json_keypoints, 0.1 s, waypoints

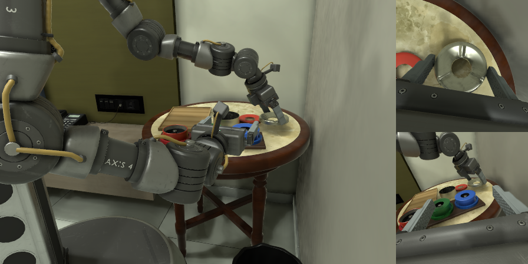R 395 -105 269, 72 69 0, 69 -72 0, 110. L 652 59 196, 49 -8 -87, -15 -99 0, 98. Base. Camera 56 -697 532, 36 85 -38, 91 -40 -4
{"right": {"points": [308.2, -187.6, 269.2, 350.2, -57.7, 269.5, 439.9, -151.8, 269.5]}, "left": {"points": [592.9, 68.0, 300.3, 643.1, 0.4, 196.5, 661.0, 116.8, 196.2]}, "base": [0.0, 0.0, 0.000]}

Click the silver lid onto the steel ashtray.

{"right": {"points": [307.9, -186.5, 269.5, 350.4, -56.9, 269.2, 439.8, -151.3, 268.8]}, "left": {"points": [567.7, 93.0, 325.2, 618.5, 30.4, 221.2, 635.0, 137.1, 221.1]}, "base": [0.1, 0.0, -0.001]}
